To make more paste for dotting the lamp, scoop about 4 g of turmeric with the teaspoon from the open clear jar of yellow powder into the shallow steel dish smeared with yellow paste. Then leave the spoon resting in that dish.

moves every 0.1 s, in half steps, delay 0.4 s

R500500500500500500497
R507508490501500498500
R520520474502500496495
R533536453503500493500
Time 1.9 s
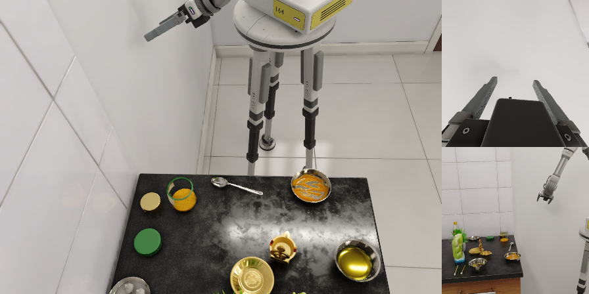C553 R450626442414550509475473407080e517521481

R546550435505500489495
R555558423506502487500
R558562421504502486495
R557562422504500486500
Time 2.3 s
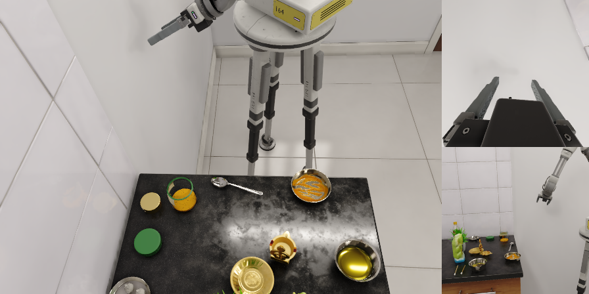C553 R453628439415551509474474407072e517522479

R557560422504500486495
R558560421506500487500
R558562421506500487494
R558562421504500486500
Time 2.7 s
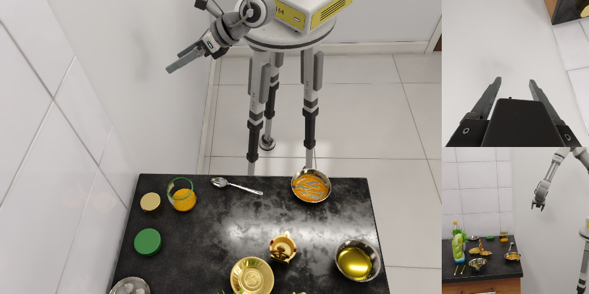C553 R462638426419557512471478407062e514530466

R558562421504500486495
R558560421504500486500
R556560422504500486496e503576447
R554560425504500486500
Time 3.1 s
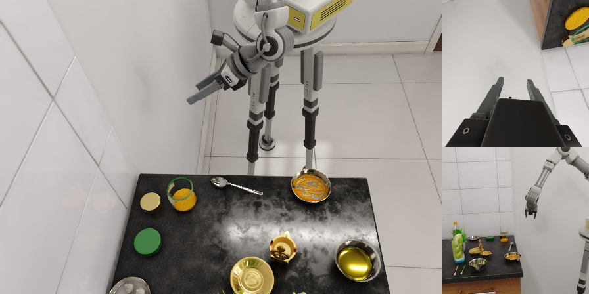C553 R474652408425565514469485406051e514542452

R553562427504500486497
R552560429505500489500
R552560431504500491497
R548560434502500490500
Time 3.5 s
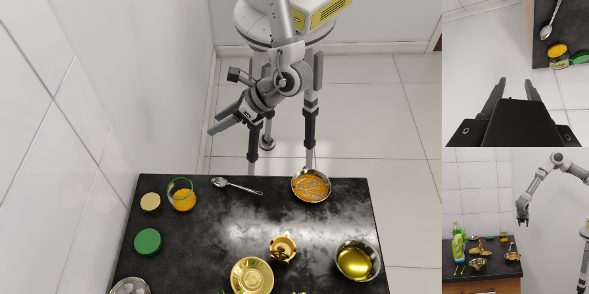C553 R484662394431570517468490406042e515556441

R546558435501500492500
R540552443501500492500
R533546453501500494500
R522532468500500496500
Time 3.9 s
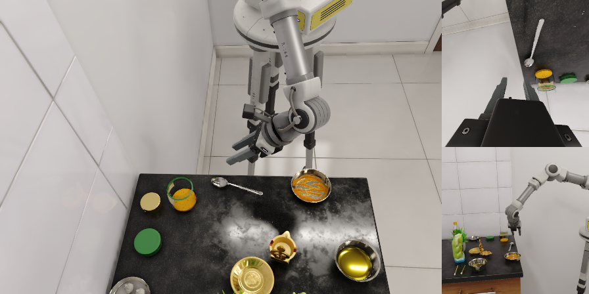C553 R496676378437575520466497406036e519573431

R515518480499498497497
R507508490500498500497
R502502496500500500500
hold
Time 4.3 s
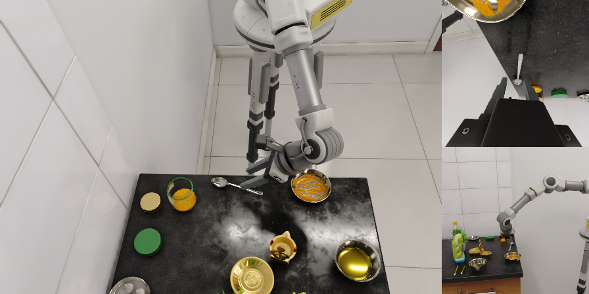C553 R503686367442578521465500406036e525591426

hold
hold
hold
hold
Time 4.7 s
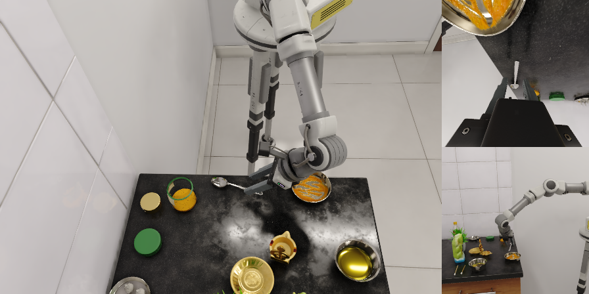C553 R504688365442579521466500406033e528596425

R500502500500500500487
R499506502
R497510501500498500500
R497512501
R498512499500498500500
R498512499
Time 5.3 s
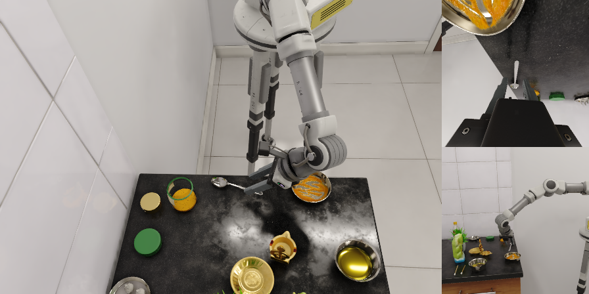C553 R504688365442579521466500406032e528596425

R498512499
R499512502500498500500
R499512502
R497510501
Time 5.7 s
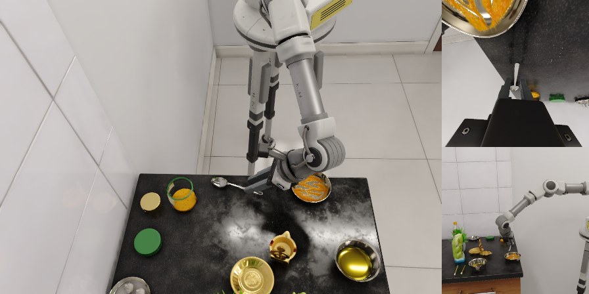C553 R504690365442579521467500406020e528597425

R498512499
R500512500
R500512500
R500510500
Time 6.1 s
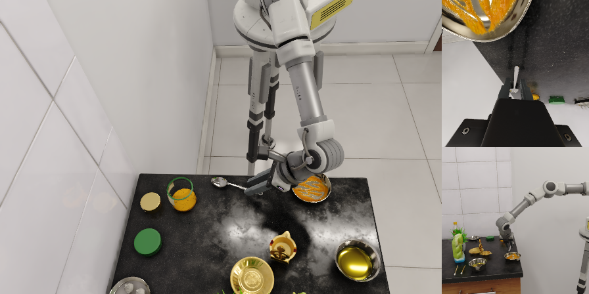C553 R504692365442579520468500405020e528598425

R500510500
R500500500
hold
hold
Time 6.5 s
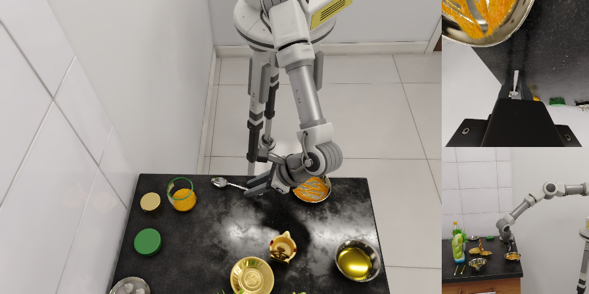C553 R504694365442579520468500405020e528600424

hold
hold
hold
R500500500500500500480
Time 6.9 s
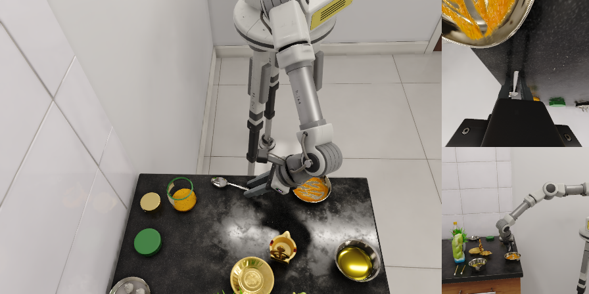C553 R503695365442579520468500405020e528600424

hold
hold
hold
hold
hold
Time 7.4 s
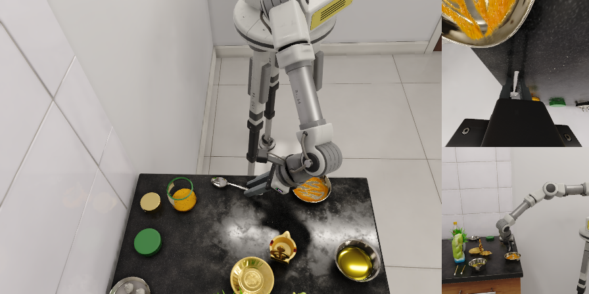C553 R503695365442579520468500405009e528600424

R499478497494500498500
R497454497490504493500
R492434492483510484500
R490434487481516479500
R486438483478520475500
R485446480479522473500
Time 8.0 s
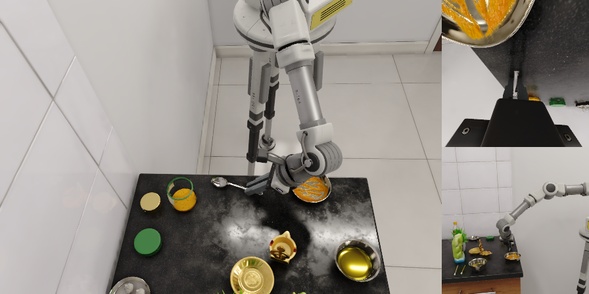C553 R503694365442579519468499405007e527598425

R480450481480522472500
R479452482481522472500
R478452484481522472500
R478452486480522472500
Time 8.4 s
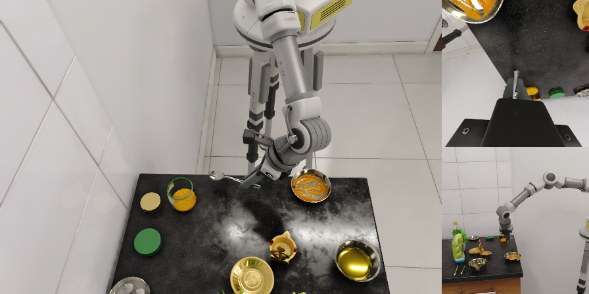C553 R502683363452586514460492409007e519583428

R474454489480522472500
R472454488480524472500
R472454490480524472500
R471456492479522473500e440478544
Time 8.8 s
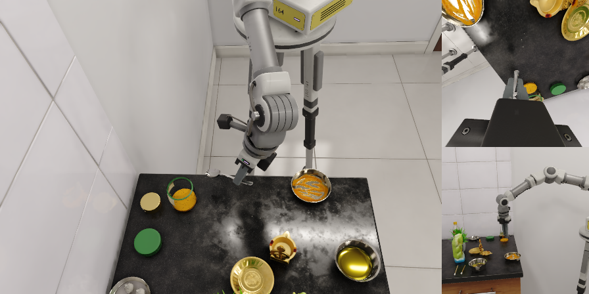C553 R498671359473596506443488419007e508575434

R468458497479522473500
R468458497480522472500
R467460497479522473500
R465464496479524478500
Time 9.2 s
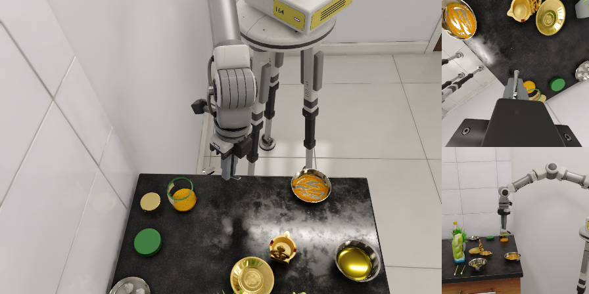C553 R492662357491599494428490431007e497569441

R461474494477528482500
R462480492478530486500
R461486490476532490500
R461488490476532494500
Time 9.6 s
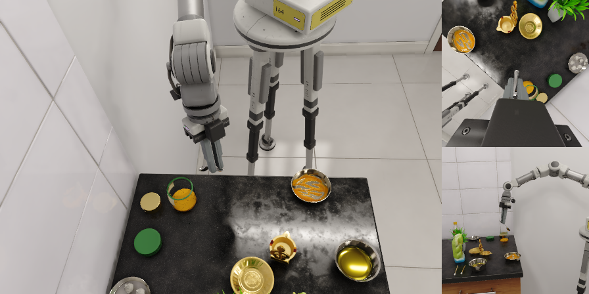C553 R486654357507598479417494444007e486565451

R460492492476532494500
R461492494476534494500
R461494494476534494500
R463492495476532494500
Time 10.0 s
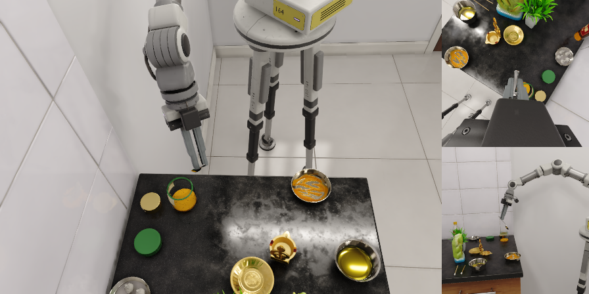C553 R478649355511592462407496463007e479562459

R465494496476532494500
R466496498478530495500
R472496499483526495500
R477496499486520496500
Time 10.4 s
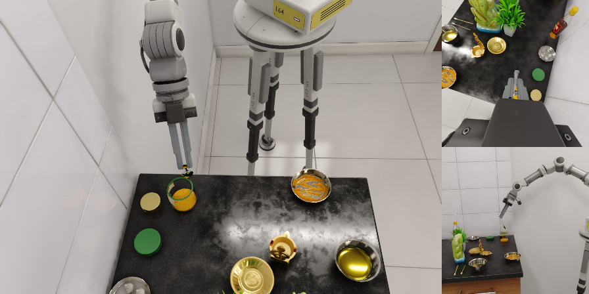C553 R470648354503584446401495486007e478557465

R485496500490514498500
R494498499
R497500501498504499500
hold
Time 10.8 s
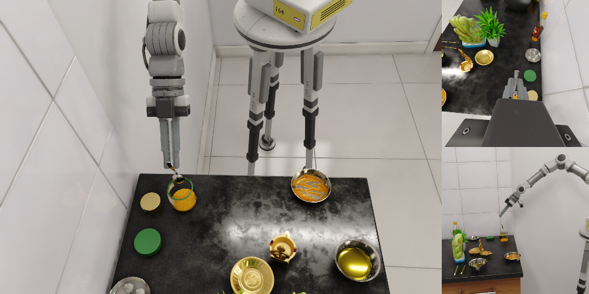C553 R464647353495576435400498505007e481553466

R500500500
hold
hold
R500522500497502501500
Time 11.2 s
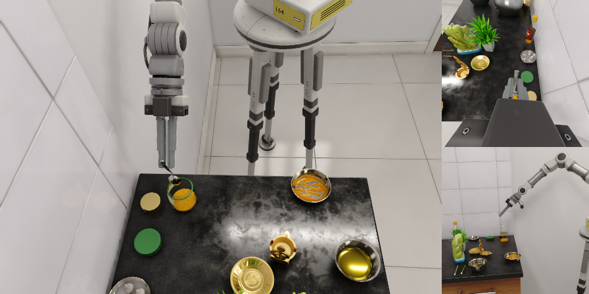C553 R462646353490572431401500514007e483551465

R500546500493504501500
R502570501489504500500
R500578500488504502500
R498576499488504502500
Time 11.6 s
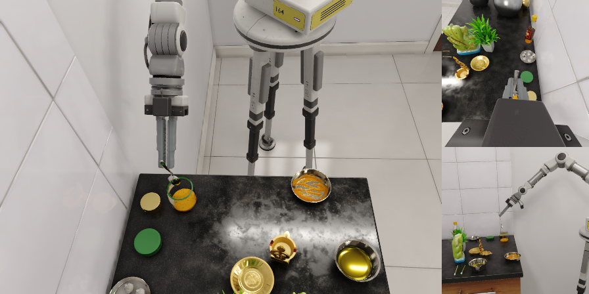C553 R462646353490572431401500514007e483551465

R499566497488504502500
R498552499
R500536500
R501518498509500499500
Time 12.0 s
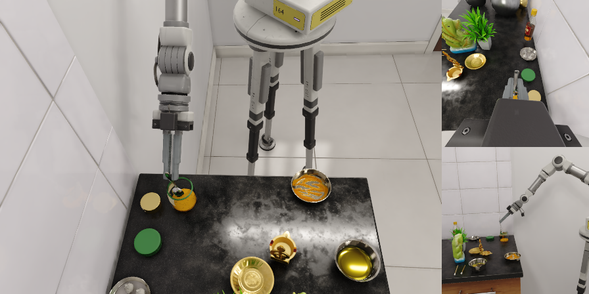C553 R462658353488567427401500517007e484556460

R501508498518500499500
R500504496528500497500
R500508496535500495500
R499510497539500495500
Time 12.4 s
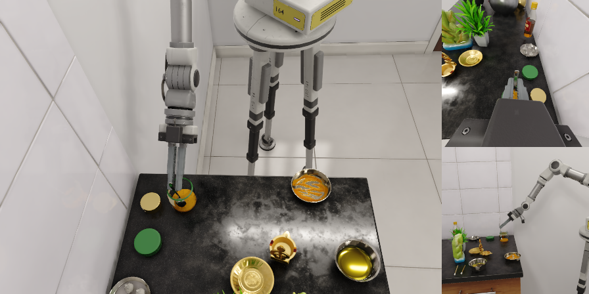C553 R461670353486564424402500518007e483563455

R500510500539502495500
R501512503537502496500
R502512505532502496500
R499510506525500498500
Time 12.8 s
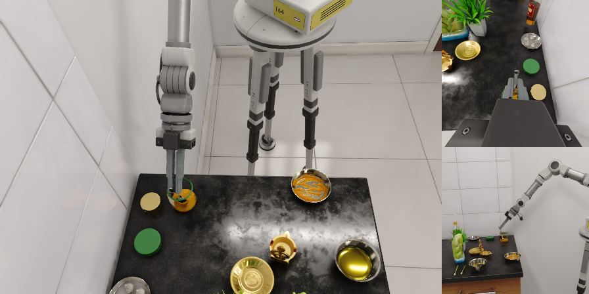C553 R461671352488578438402499518007e485564453

R500506504518500499500
R500500500513498501500
R502496496513494501500
R505494493511484500500
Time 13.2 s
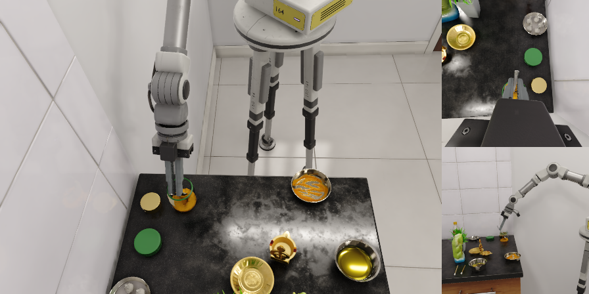C553 R461673353490590457402498519007e487568449

R508494492510476502500
R509496495510470502500
R511494494510464502500
R511496494510462502500
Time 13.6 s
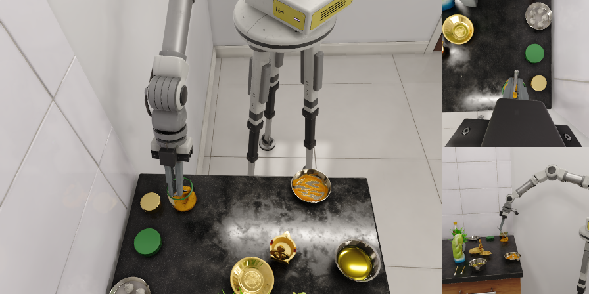C553 R462673353492594468401497515007e488572446

R511496494511464505500
R516496494514466508500
R518494495518466510500
R518494493518466510500
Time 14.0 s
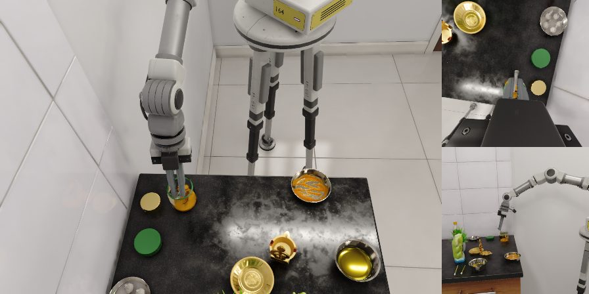C553 R464672351497596473400495493007e488577444

R518496495517466512500
R519496497516466513500
R520496498515466515500
R520498500513468514500
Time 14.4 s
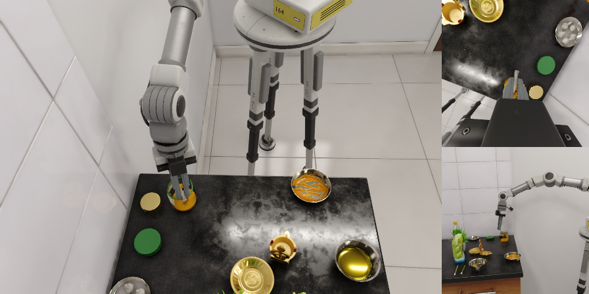C553 R467671350498598483405492469007e491583440

R521498502513468516500
R521496502513466516500
R523492501514466517500
R523490503515468515500
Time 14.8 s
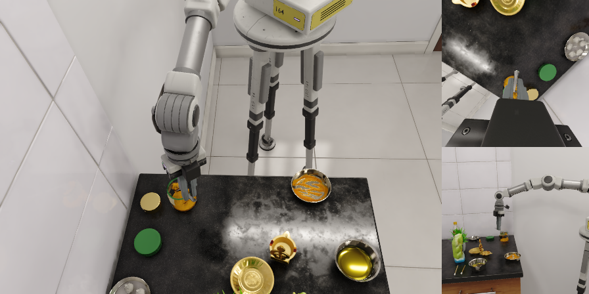C553 R470670349493599491415489449007e497588435

R523484503515470515500
R520472504512476512500
R514464504511480509500
R509470504507488505500
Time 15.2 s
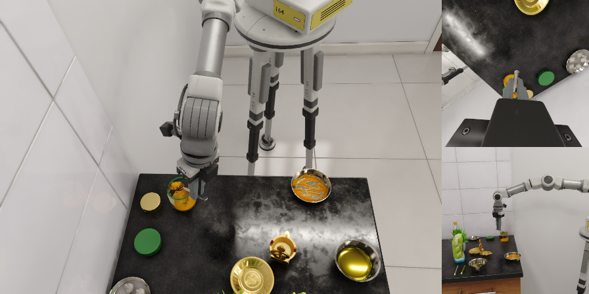C553 R475669350482598499433487427007e503588432

R506482502504494502500
R502490501502498501500
hold
hold
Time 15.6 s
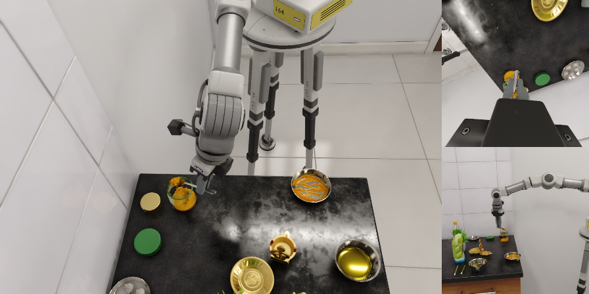C553 R478664350475597504446489416007e508586431

hold
hold
hold
hold
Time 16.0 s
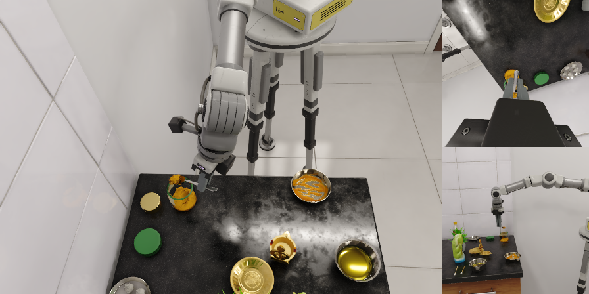C553 R479662351474596504448490415007e509585431

hold
hold
R523502501
R552504501e509484499
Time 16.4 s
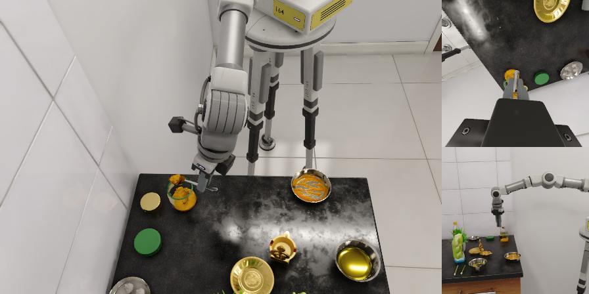C553 R479662351474596504448490415007e509585431

R580506502501502498500
R595508502
R602508500503502499500
R606508502503502499500
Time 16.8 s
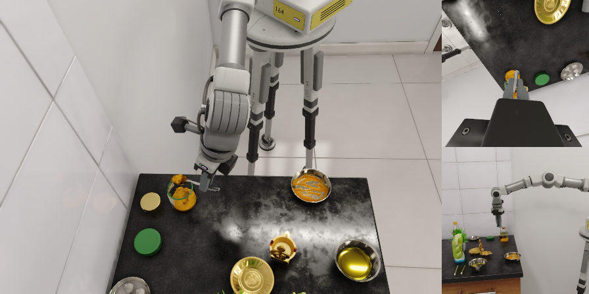C553 R482662351474596504448490416007e510584431

R606510502
R604508501501504498500
R604508501
R604508501503502499500
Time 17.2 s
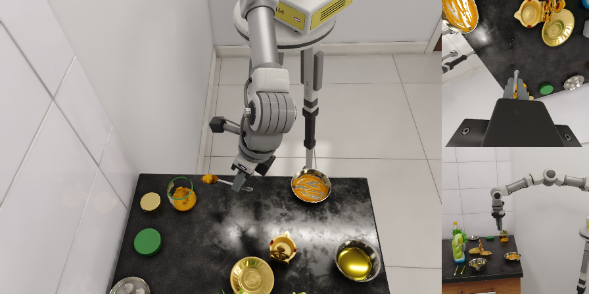C553 R500664350474597506446491416007e515580430

R603508503503502499500
R606508502502504496500
R604508501500504496500
R600508500498504495500
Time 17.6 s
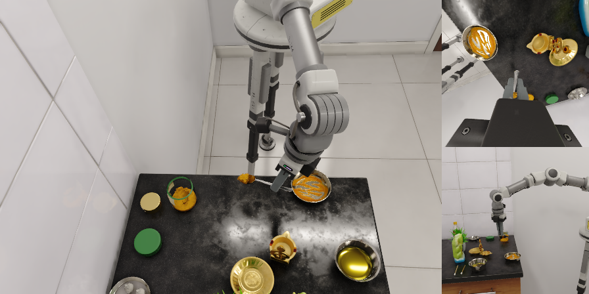C553 R519665350475597506445491417007e525580428

R587508500491510485500
R568506499484514476500
R542500499480518470500
R527502498479518469500
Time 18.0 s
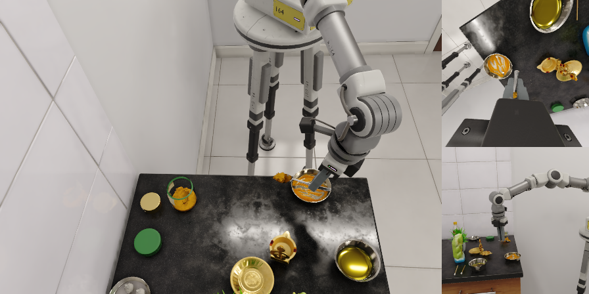C553 R542667350477597508443493418007e536583426

R509504499478518471500
R495504502477518473500
R486506503477520473500
R481506503475520472500
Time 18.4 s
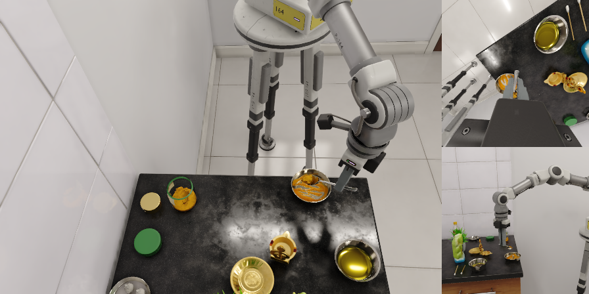C553 R554668350493600499434494425007e536578427

R477500508472516473500e428460535
R476492516472514475500e431458540
R476486520471512477500e439460541
R479486519469512476500
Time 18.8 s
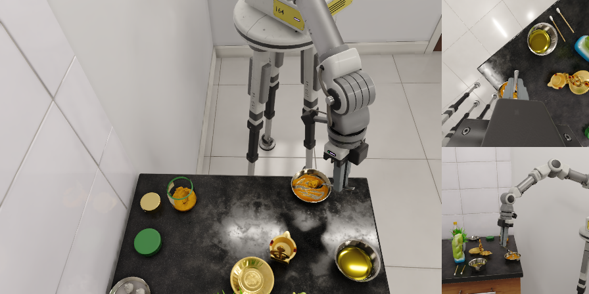C553 R553670350510598482424496435007e524568432

R479484519469512476500
R476484520469514476500
R479484517474520480500
R482480512480528487500
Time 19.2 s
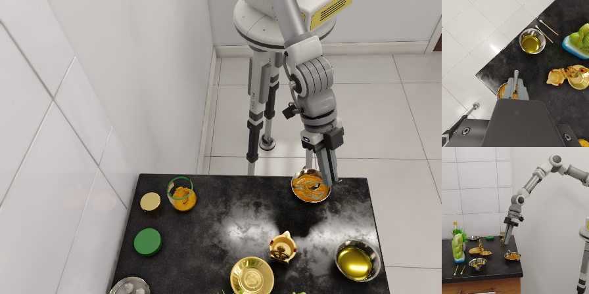C553 R549668353523589461417497444007e511560440

R482460507488534493500
R474438504493536497500
R443438501496532498500
R414454498500524500500
